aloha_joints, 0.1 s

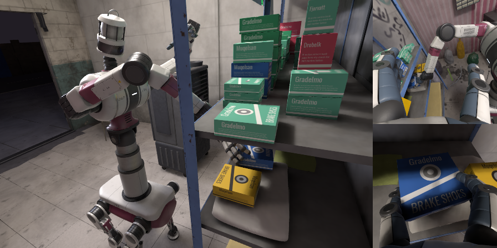R joints 120 -13 27 77 -111 -43 -158, 742 -41 111, 82 -18 -54, -12 -98 15, 126, tips 0 -71 146, 23 48 148, 0 75 146, -23 76 145. L joints 143 76 85 112 -19 -59 33, 361 184 529, 18 -95 -25, -90 -7 -42, 126, tips 0 76 145, 23 -74 147, 0 -74 147, -23 -74 147. Torso joints 261. Camera 873 -720 523, -46 80 -39, 88 47 -8
[2.491, 1.331, 1.489, 1.961, -0.339, -1.023, 0.575, 1.00, 0.000, 0.076, 0.145, 0.023, -0.074, 0.147, 0.000, -0.074, 0.147, -0.023, -0.074, 0.147, 2.099, -0.222, 0.464, 1.343, -1.946, -0.756, -2.751, 1.00, 0.000, -0.071, 0.146, 0.023, 0.048, 0.148, 0.000, 0.075, 0.146, -0.023, 0.076, 0.145, 0.261]

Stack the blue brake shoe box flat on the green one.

[2.492, 1.332, 1.489, 1.963, -0.340, -1.023, 0.576, 1.00, 0.000, 0.076, 0.145, 0.023, -0.074, 0.147, 0.000, -0.074, 0.147, -0.023, -0.074, 0.147, 2.161, -0.174, 0.460, 1.505, -2.141, -0.696, -2.628, 0.90, 0.000, -0.049, 0.151, 0.023, 0.048, 0.148, 0.000, 0.059, 0.151, -0.023, 0.060, 0.150, 0.262]
